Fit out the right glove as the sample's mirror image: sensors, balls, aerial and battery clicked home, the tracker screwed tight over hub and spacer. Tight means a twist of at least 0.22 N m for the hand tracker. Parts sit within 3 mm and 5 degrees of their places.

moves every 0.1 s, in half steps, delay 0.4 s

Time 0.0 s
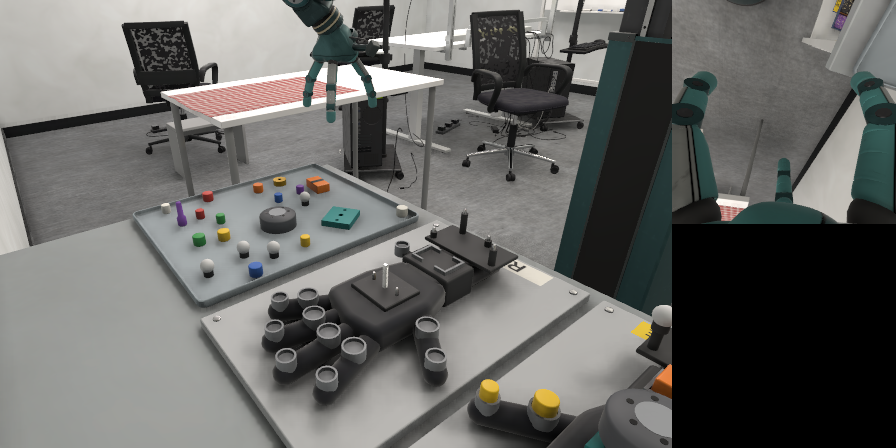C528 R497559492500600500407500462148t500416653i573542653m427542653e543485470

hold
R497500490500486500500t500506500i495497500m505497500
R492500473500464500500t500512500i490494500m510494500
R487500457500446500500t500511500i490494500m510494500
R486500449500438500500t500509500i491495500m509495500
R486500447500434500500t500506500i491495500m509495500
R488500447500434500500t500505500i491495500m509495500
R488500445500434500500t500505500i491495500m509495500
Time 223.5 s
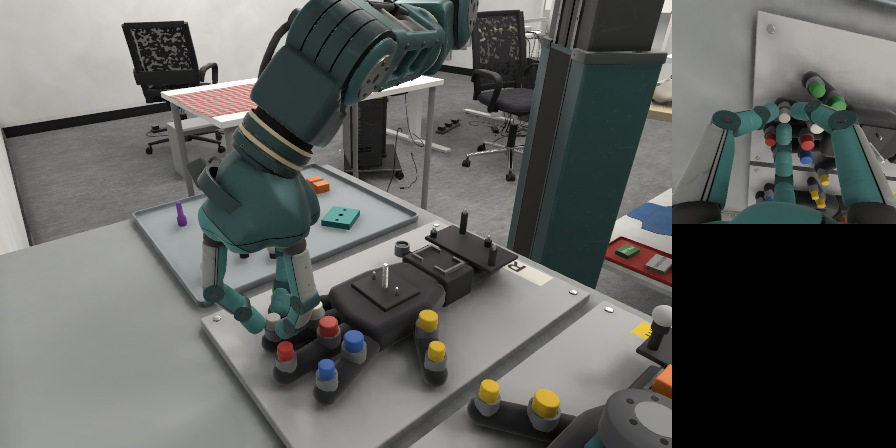C528 R482570333500600500596500528015t500485653i514508652m486508653e528509398

Rt500518491i481489488m519489487
Rt500518491i481489487m519489486
R500498502i482489488
R500494502t500516492
Rt500517491i481489487
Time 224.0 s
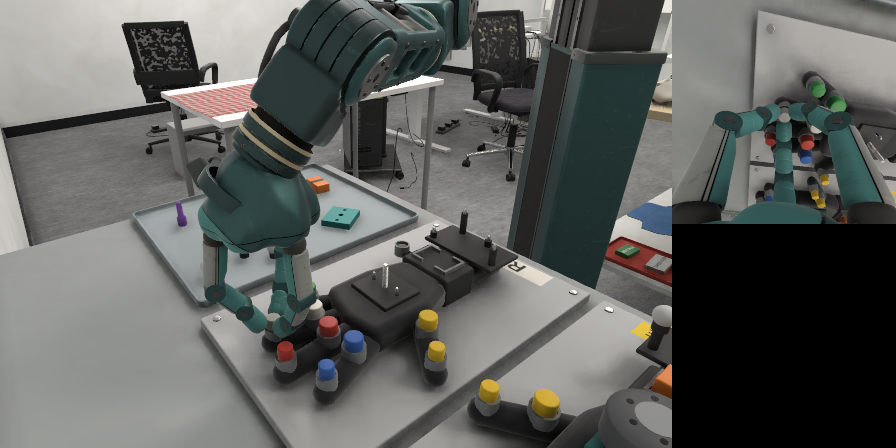C528 R483570333500600500596500528010t500487653i512507653m490506653e528509398

Rt500519489i479487485m521487484
Rt500521488i476486483m524486482
Ri475485482m525485481
Rt500517491i481489487m519489486
R502498502t500506497i493496496m507496496
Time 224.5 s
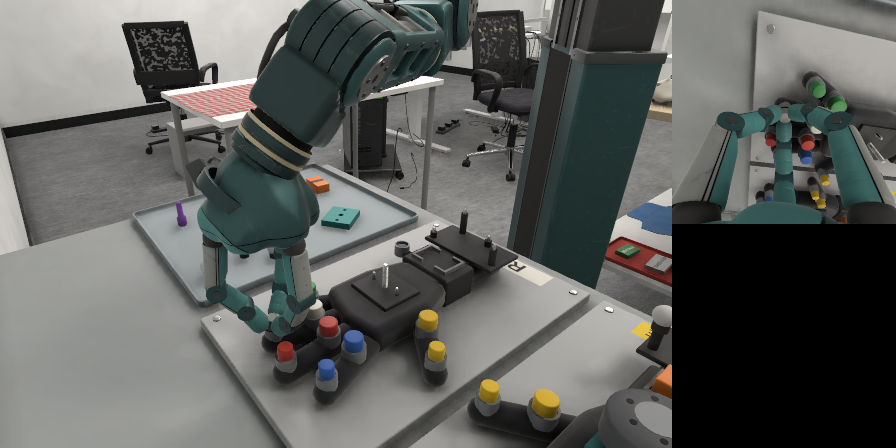C528 R482571333500600500596500528008t500489652i512507652m490506652e528509398

R502500502t500499500i501500500m499500500
R502502502t500499500i501501500m499501500
Rt500498500i501501500m499501500
Rt500498500i502501500m498501500
R500498502t500494500i505503500m495503500
R499476514t500491499i507504500m492504499
R499454532500504500500t500493499i504503500
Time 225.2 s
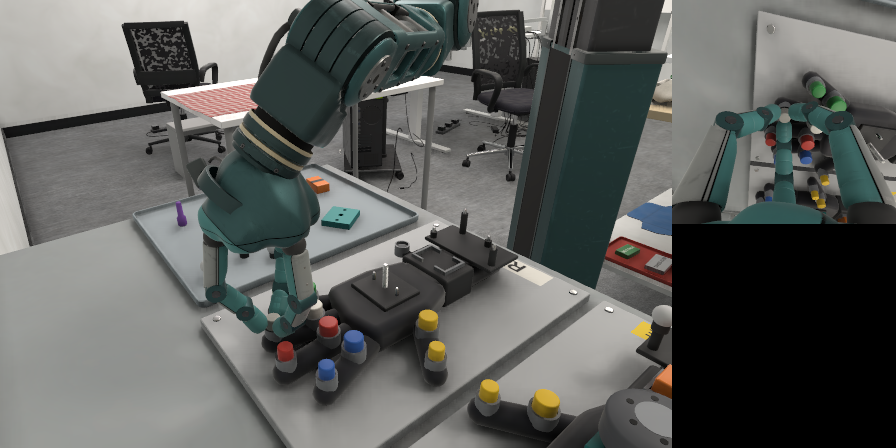C528 R482570333500600500596500528011t500487653i513507652m489507653e528509398

R501458562500506500500t500497500m496502500
R503476591500508500500
R502490604500508498500
R502496606500508498500
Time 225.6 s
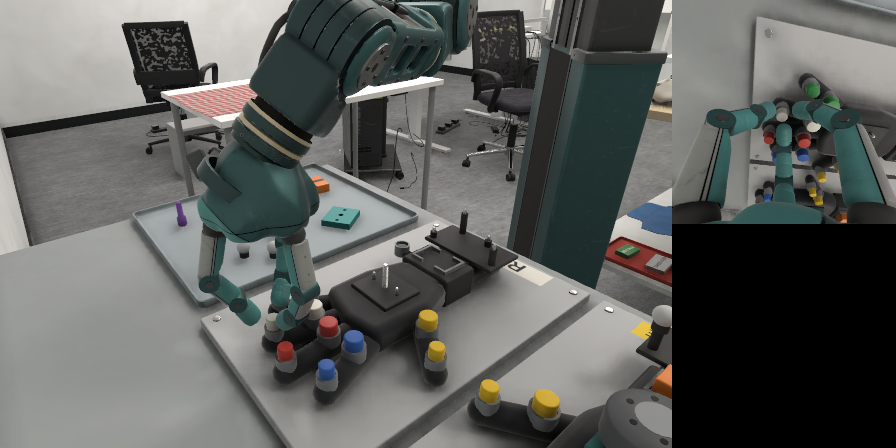C528 R482569334500600500596500528022t500481653i517510652m484509652e529510399

R502500606502510500500
R502502606502510500500
R500502604502510498500
R500504604502512498500
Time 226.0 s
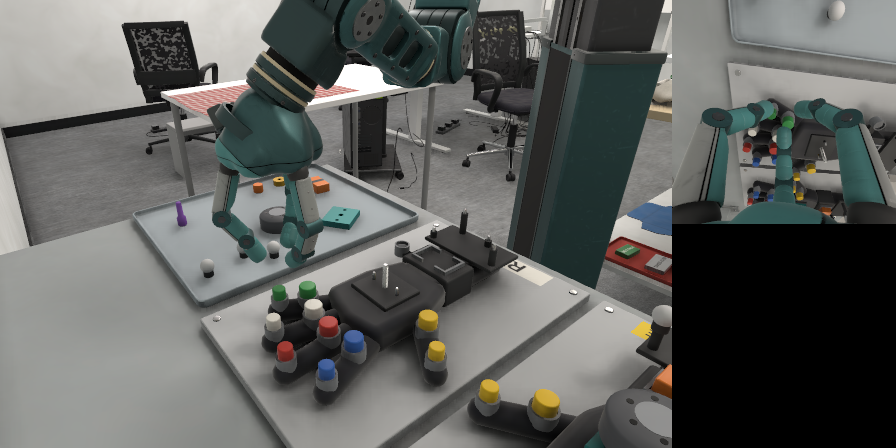C528 R483562354500600499597500523028t500478653i519511652m480511652e531521412

R502506604502512500500
R502508604500510500500
R502510604500510500500
R502512604502510500500
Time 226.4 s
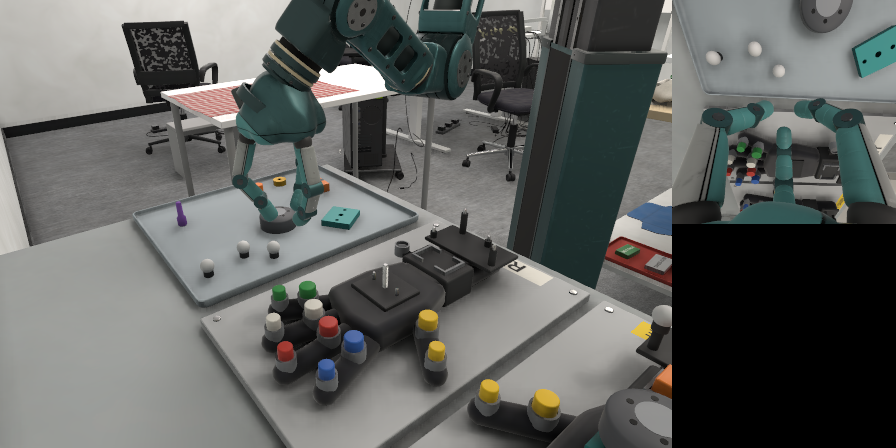C528 R483562377500600499599500515028t500478653i519511652m480511652e536530427

R502514602502508500500
R500516596502508500500
R500518578502506500500
R502516556500504500500
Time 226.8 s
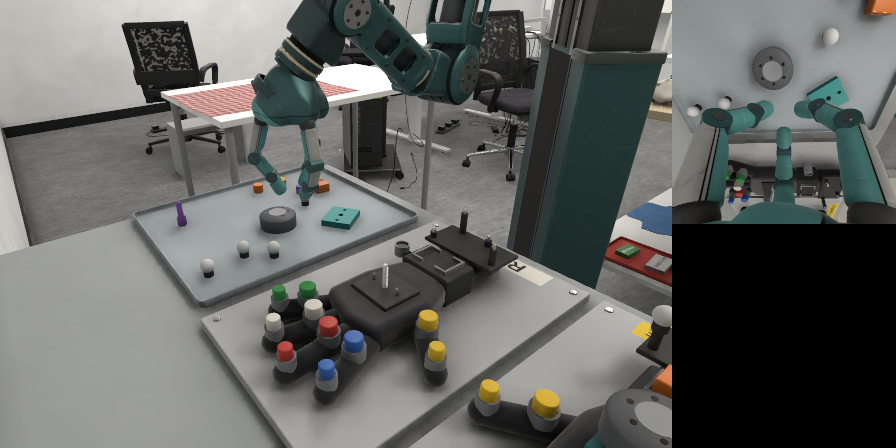C528 R483564397500600499600500508028t500478653i519511652m480511652e542535441

R502510530
hold
R500500500502500500500
hold
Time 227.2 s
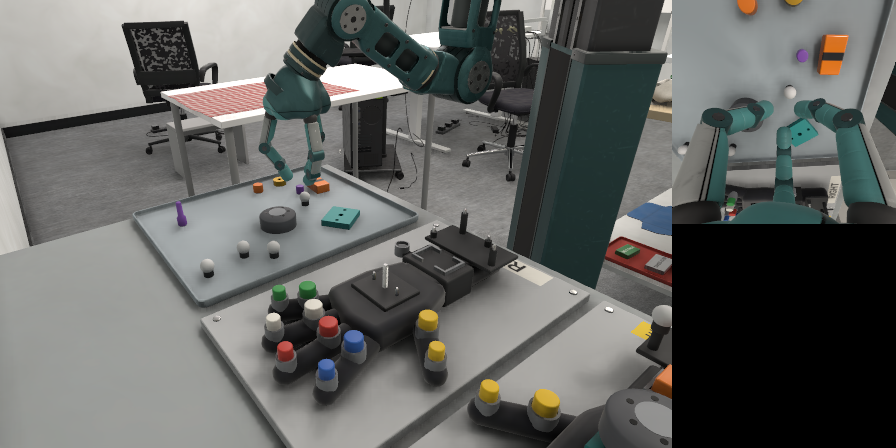C528 R484568419500600500600500502028t500478653i519511652m480511652e551537452

R500502498
R500516498
R500530496500498500500
R500538498
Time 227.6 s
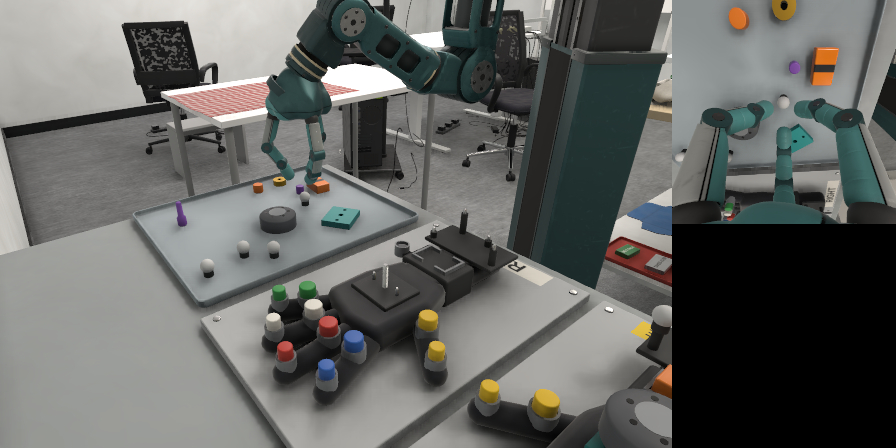C528 R484568422500600500600500501028t500478653i519511652m480511652e553538453

R500538498
R500530500
R500518500
R500508500
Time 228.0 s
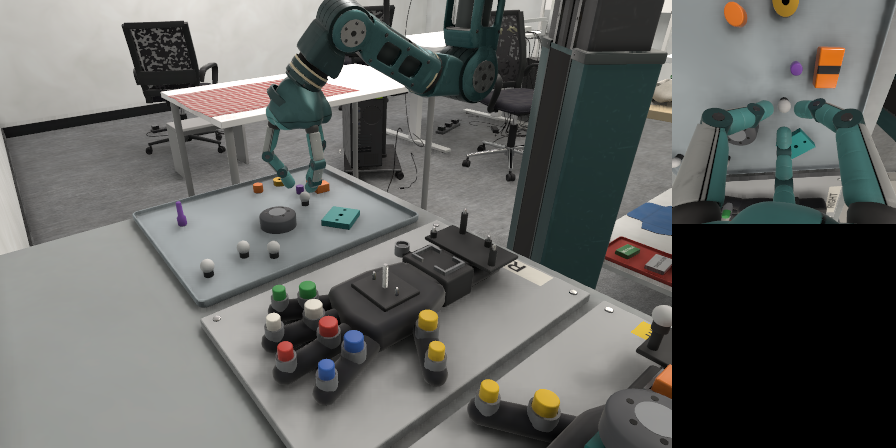C528 R484572421500600500600500502028t500478653i519511652m480511652e554538454

hold
hold
Rt500503500i498499500m502499500
Rt500506500i496498500m504498500
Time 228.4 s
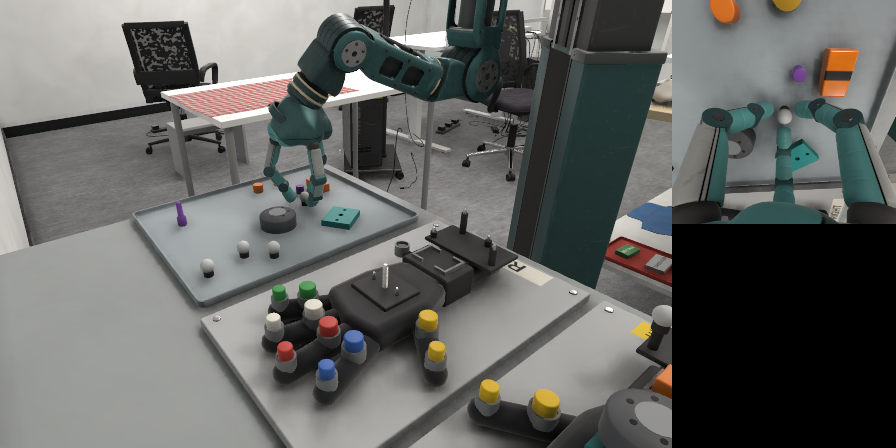C528 R484578421500600500600500502028t500478653i519511652m480511652e555538455

Rm504497500
Rt500506500i496498500m504497500
Rt500506500i496498500m504497500
Rt500506500i496498500m505497500
Rt500500499i500500499m505497500
Rt500504498i496498498m503498498
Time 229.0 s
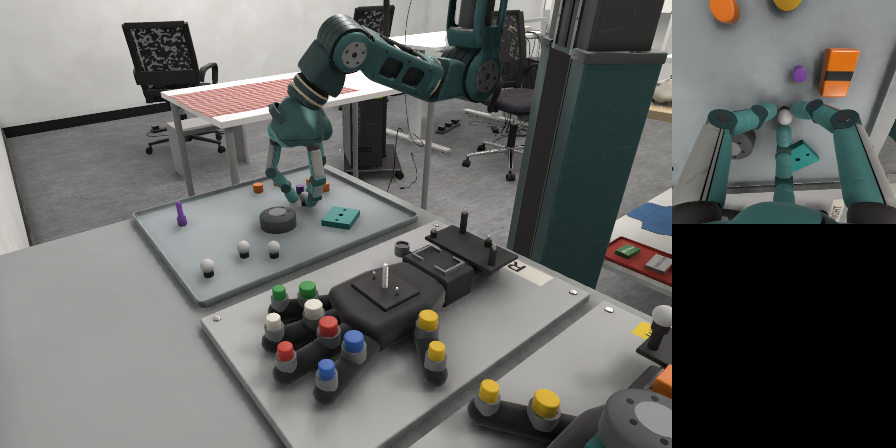C528 R484578421500600500600500502022t500482653i517510652m483510653e556538455

Rt500508496i491495495m507496495
Rt500509496i490494495m508495494
R502496498
R511472491500496500500m508496496
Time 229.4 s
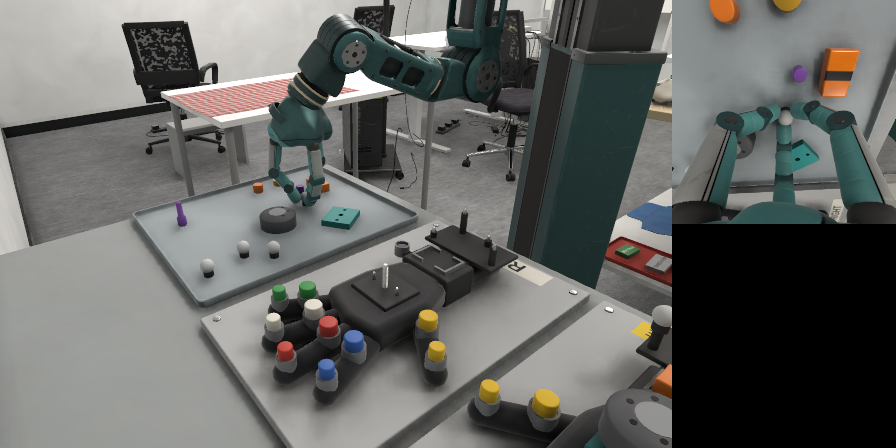C528 R484578421500600500600500502015t500486654i515509653m487508653e556538455

R526446478500492500500
R548442456500486500500
R567452437500480500500
R576462430500476500500t500509496i489493494m510495495
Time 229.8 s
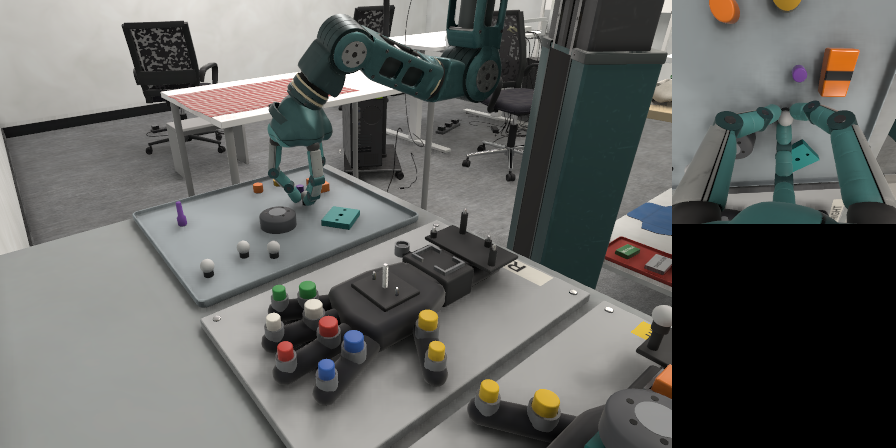C528 R484578421500600500600500502013t500487652i514508652m488507652e556538455

R578468428500476498500i488492493m511494494
R580470426500476498500t500510495i487492493
R580472426500474498500m511494494
R580476424500472498500
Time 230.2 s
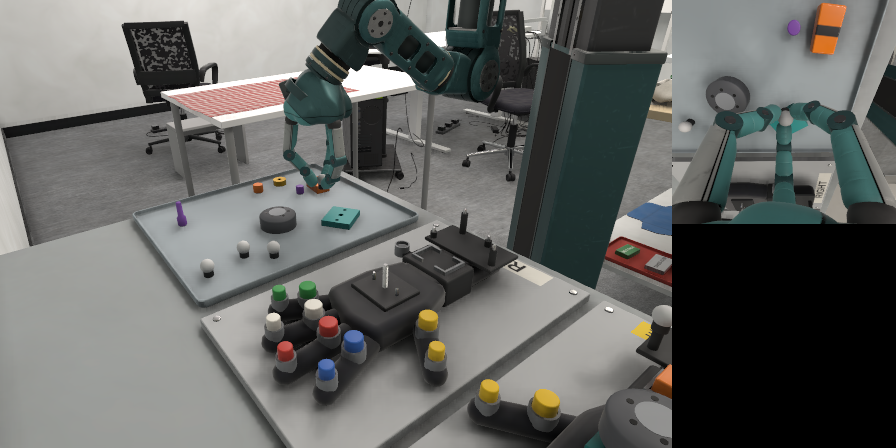C528 R491568414499600500600501510012t500487652i514508652m488507652e555538455

R580478424498472498500
R580480424498474498500
R580482424500476498500
R580486422500478498500
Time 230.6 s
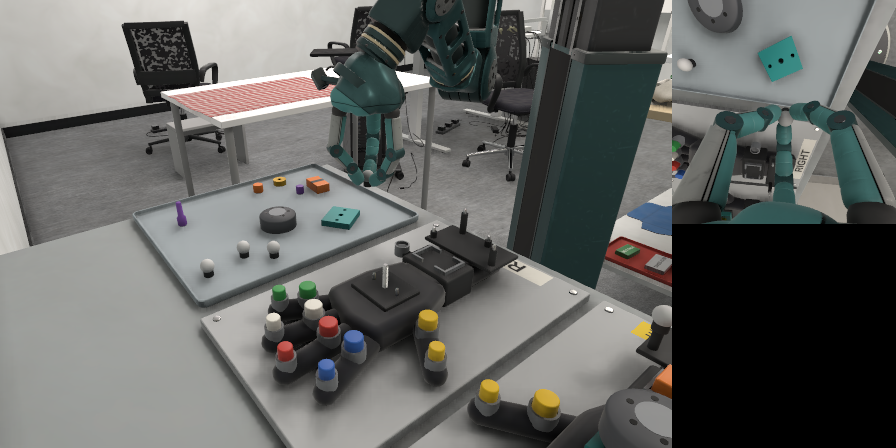C528 R508561398499600500596501528012t500488652i514508652m488507652e554537451

R578492426498478498500
R565502441498484498500
R547508458500488500500
R524506478
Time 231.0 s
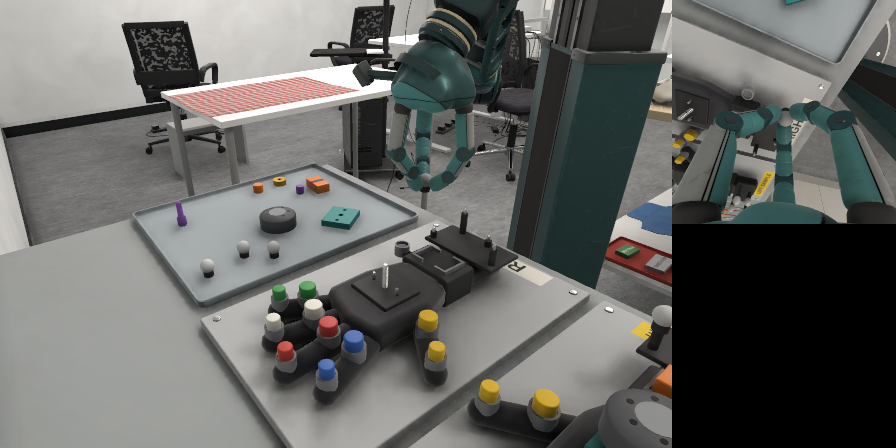C528 R528556380499600500588500548012t500488652i514508652m488507652e554536442

R507502492
R500500500498500498500
hold
hold
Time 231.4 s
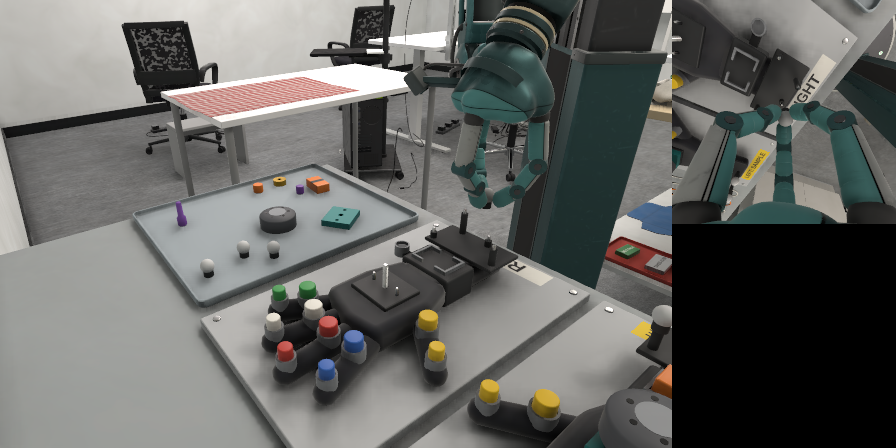C528 R541556368500600500581500558012t500488652i514508652m488507652e556535433

R498516498
R498532498
R498536500
R498530500
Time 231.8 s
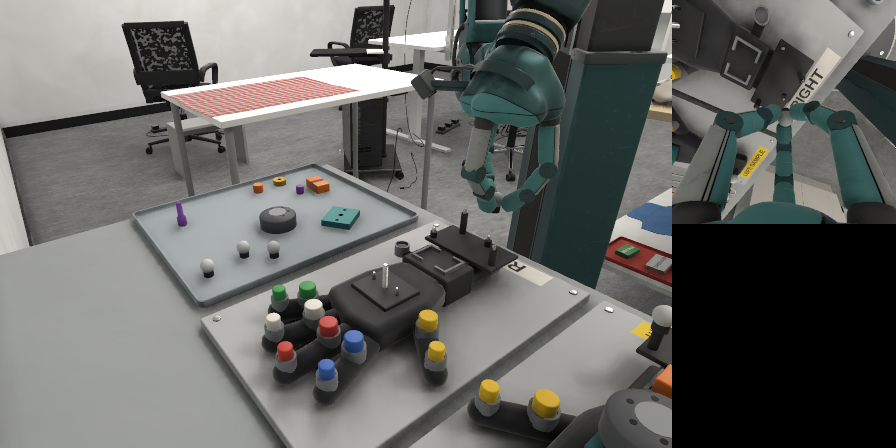C528 R543556366500600500580500560012t500488652i514508652m488507652e557534432

R500522500
R500514500
R500512500
R500510500
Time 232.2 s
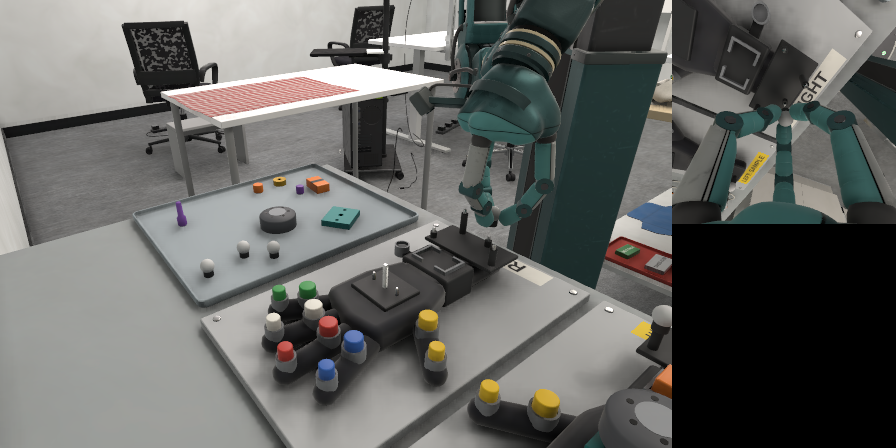C528 R543561366500600500580500560012t500488652i514508652m488507652e556535435

R500506500m512495494
Rm512495494
Rm512495494
Ri488492494m512495495
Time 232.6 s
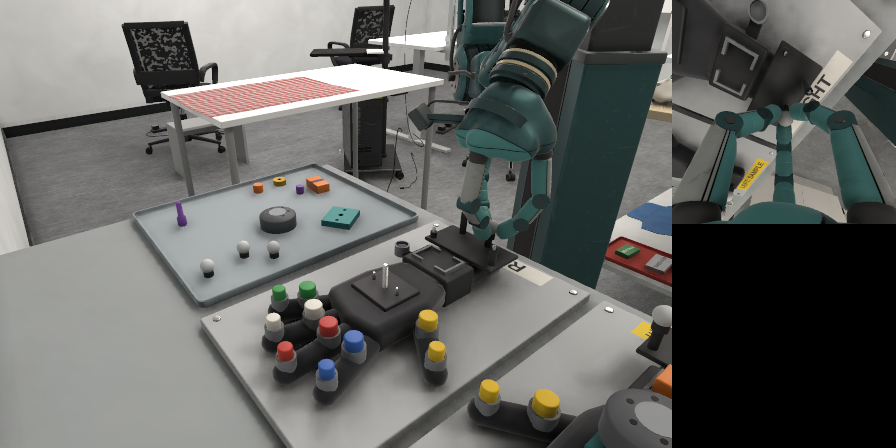C528 R543565366500600500580500560012t500488652i514508652m488507652e556535436

Rt500507497i491494496m509496496
Rt500502499i497498499m503499499
Rt500499500i501500500m499500500
Rt500499500m499501500
Rt500498500i502501500m498501500
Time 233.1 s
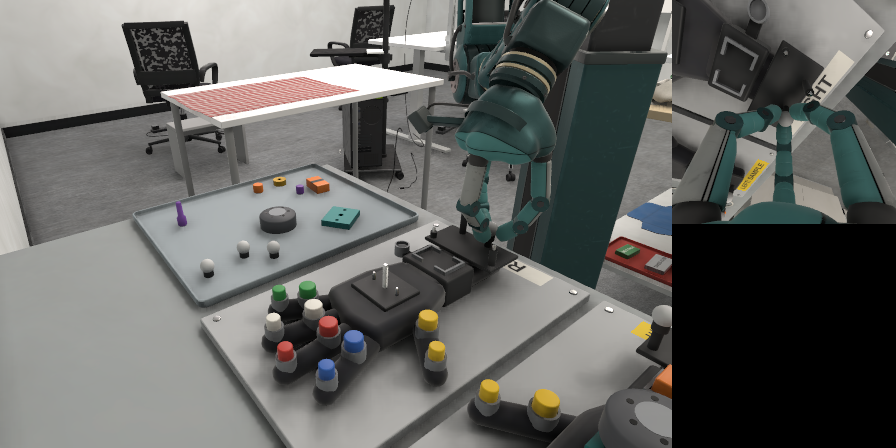C528 R543566366500600500580500560012t500488652i514508652m488507652e556535436

Rt500497500i502501500m498501500
Rt500497500i503502500m497502500
Rt500496500i501501500m498501500
hold
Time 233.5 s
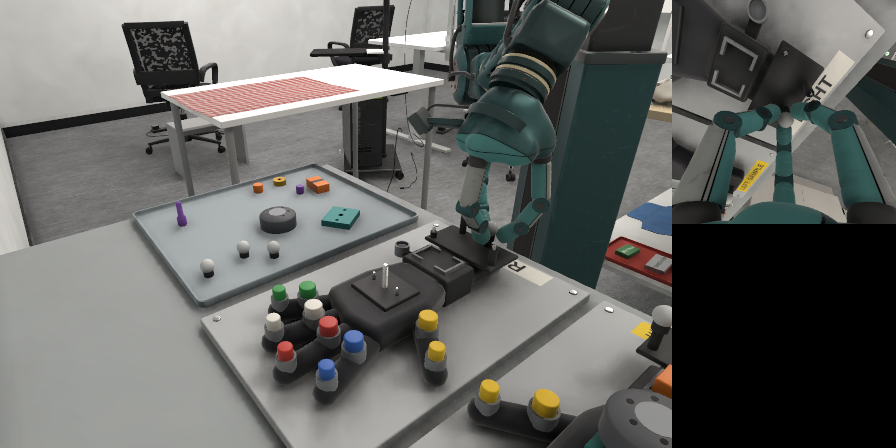C528 R543566366500600500580500560014t500486652i515509652m487508652e556536437

Rt500497500m499501500
hold
R500492500
R500484502
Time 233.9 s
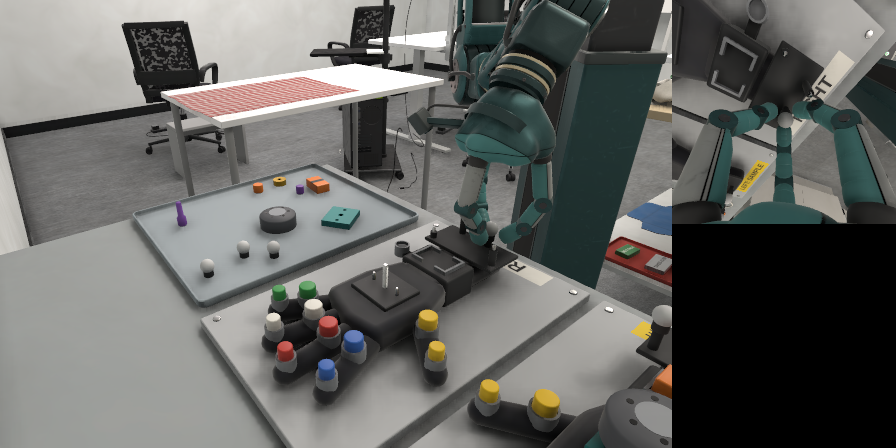C528 R543566366500600500580500560020t500483652i517510652m484509652e556536437

R500488500
R500496500
hold
hold
R500500500t500505500i496498500m503498500
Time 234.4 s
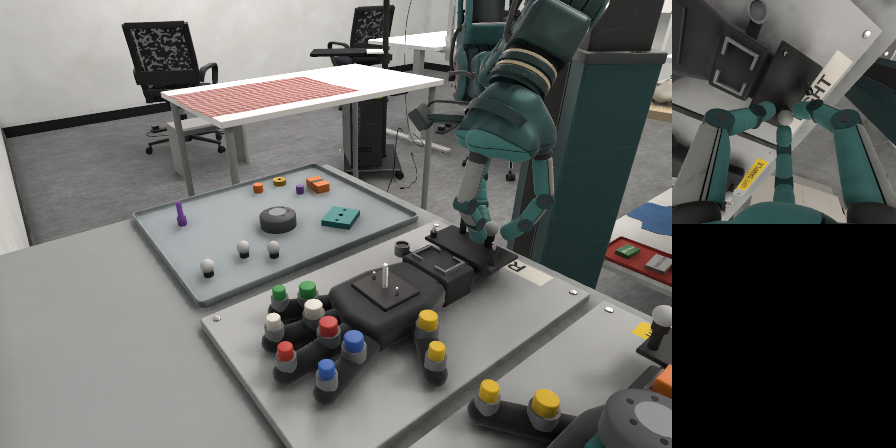C528 R543565366500600500580500560023t500480652i517510652m483510652e556535436

hold
Rt500505500i496498500m503498500
Rt500505500i496498500m504498500
Rt500505500i501500500
Rt500501500m501499500
Rt500516491i478488486m520489487
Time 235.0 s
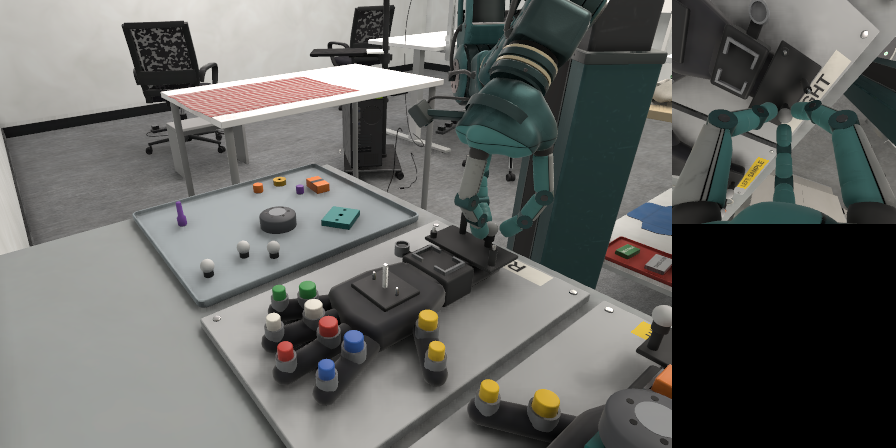C528 R543564366500600500580500560017t500484652i515509652m485509652e556535436

Rt500528481i464479470m534481471
R500504502t500526483i467481474m531482474
R500516502t500526481i465480469m532481470
R500522504t500527479i462478462m536479463
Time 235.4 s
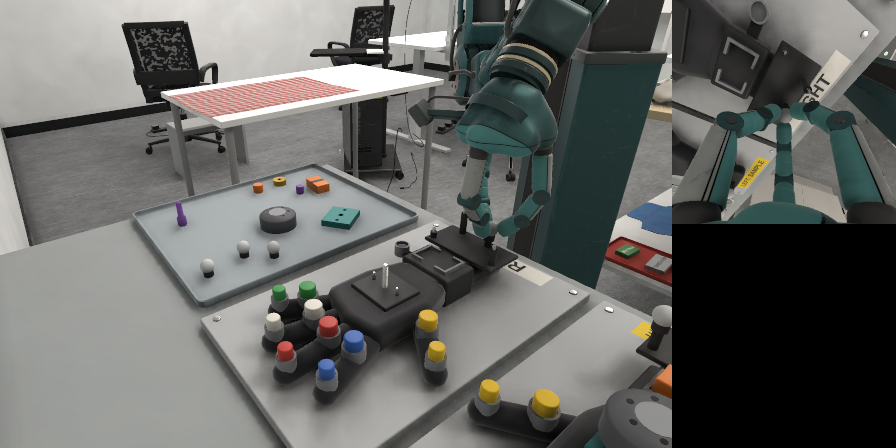C528 R543564366500600500580500560013t500487653i514508653m487508653e556535436

R502526506t500530475i459476456m539477457
R502530506t500532471i457475449m542476450
R502532506
hold
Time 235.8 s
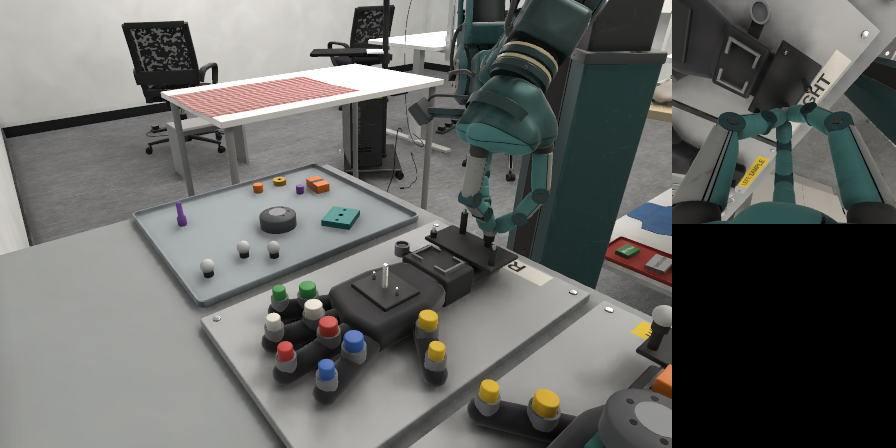C528 R543564366500600499580501560003t500494649i511506651m490506650e556535436

R502532506t500532472m541476451
hold
hold
R500520504t500529477i460477457m538478459
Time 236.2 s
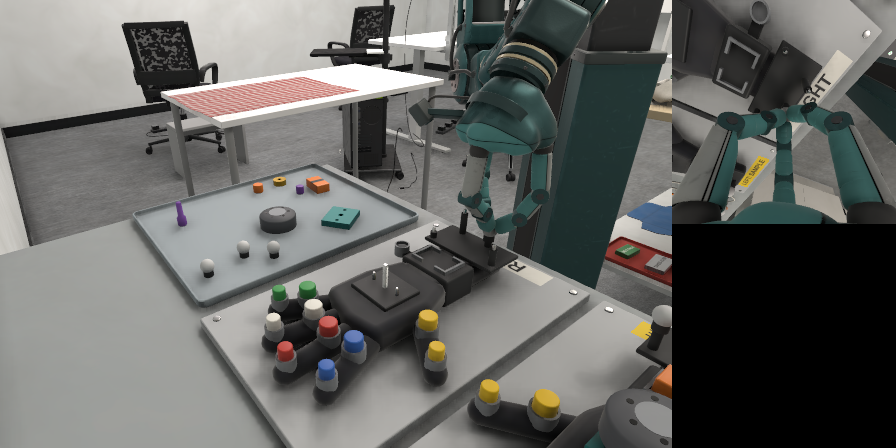C528 R543564366500600498580502560003t500494648i511506651m490506650e556535437

R500510500t500524482i464479466m534480467
R500502500t500520486i468482473m530483474
R500496500t500518489i471483477m527484478
R500494500t500516490i473484479m525486480
Rt500511494i479488485m519489486
Rt500509495i480489487m518490488
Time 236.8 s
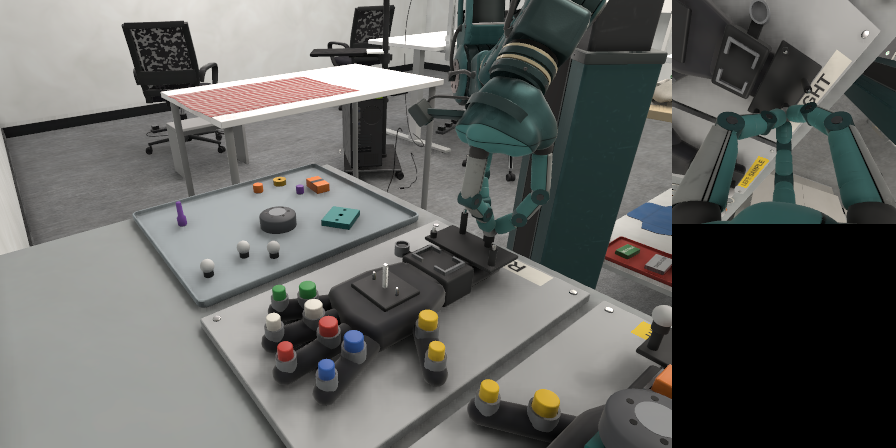C528 R543564366500600499580500560003t500494648i511506651m490506650e556535436

Rt500511494i479488485m519489486
Ri478487485m520489486
Rt500504497i486492490m512493491
Rt500492502i500500498m499500499
Rt500483504i510506502m490506502
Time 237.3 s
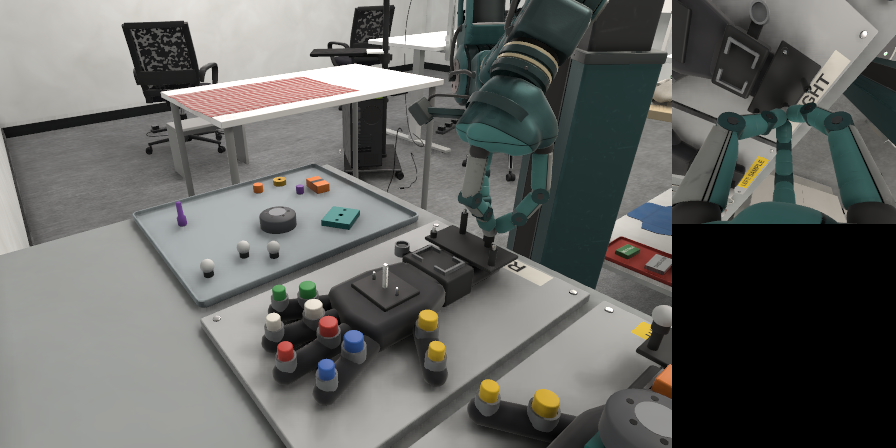C528 R543563366500600500580500560003t500494648i511506651m490506651e556535436

Rt500484505i512507503m488507504
Rt500490503m490506503
Ri505503501
Ri501501500
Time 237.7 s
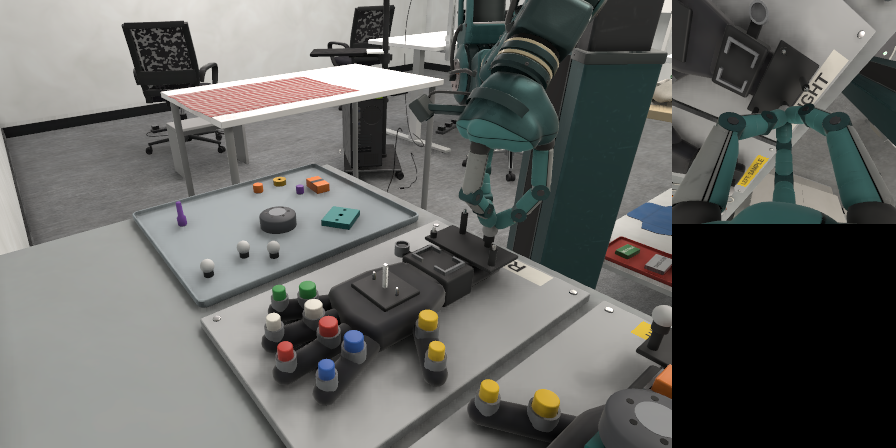C528 R543563366500600500580500560000t500495648i508505650m492505650e556535435

R498496502
R486476501500502500500
R468458501
R438466503500506500500
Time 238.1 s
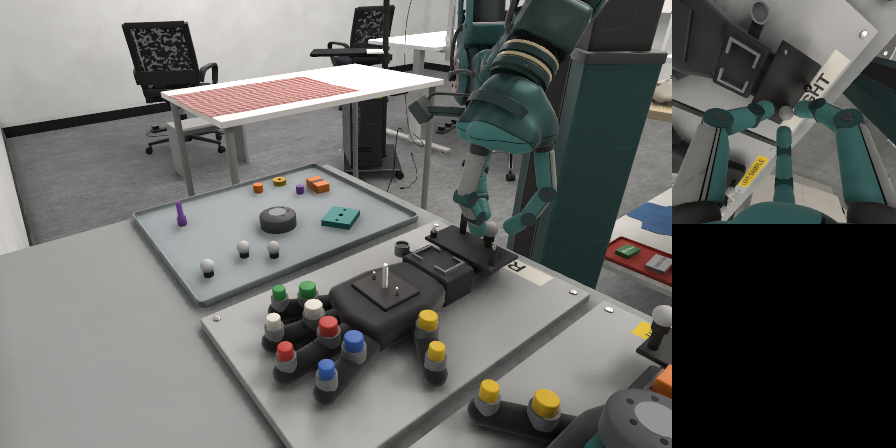C528 R543563366500600500580500560028t500478653i520511652m481511652e556535435

R409486505500508500500
R395500506500510500500
R395506504500510500500
R395508504500510500500
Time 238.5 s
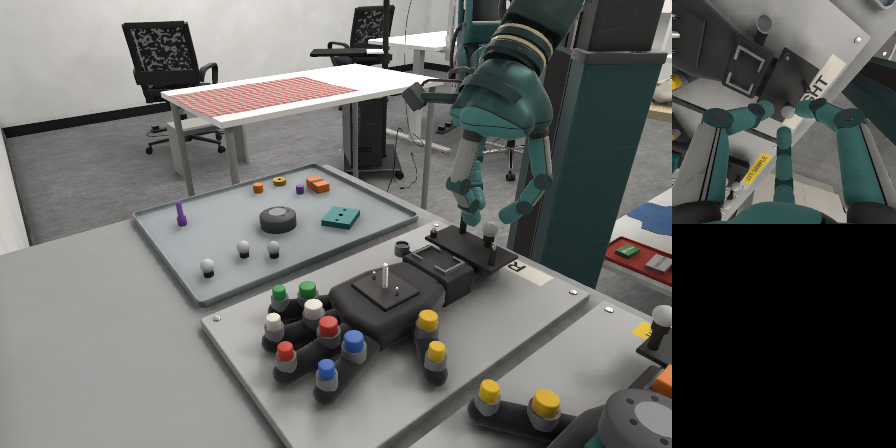C528 R539558366500600500581500559029t500478653i520511652m480511652e555535433

R397510506500512502500
R397514506500512502500
R397514504500512502500
R397514506500512502500
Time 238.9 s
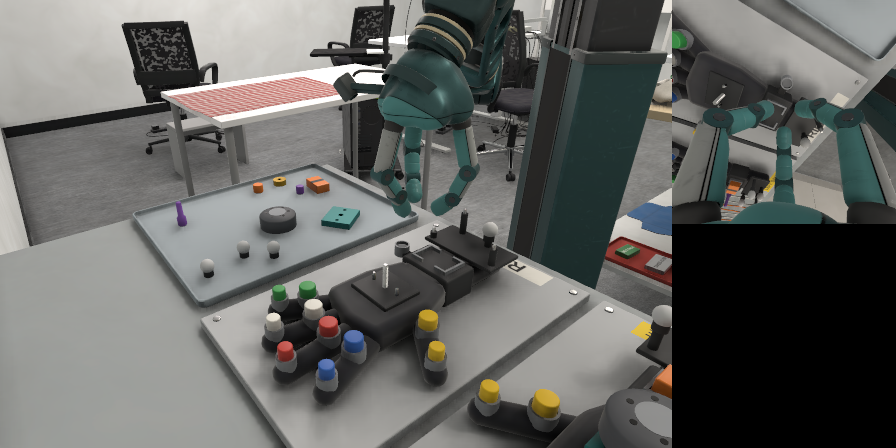C528 R519557367501600500585500553029t500478653i520511652m480511652e549534431

R397516506500512502500
R397518504500510502500
R399520504500510502500
R401522506500510502500
